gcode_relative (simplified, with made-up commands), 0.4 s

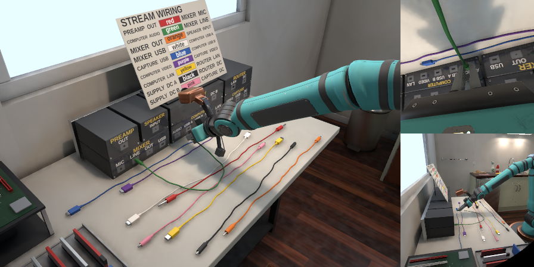R 841 -3 54, 77 -4 -64, 6 100 0, 11. Camera 201 656 677, 56 -62 -56, -74 -67 0

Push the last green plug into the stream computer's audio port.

G91 G1 X10.2 Y0.5 Z-8.9 A0.1 B0.0 C2.0 S0.1
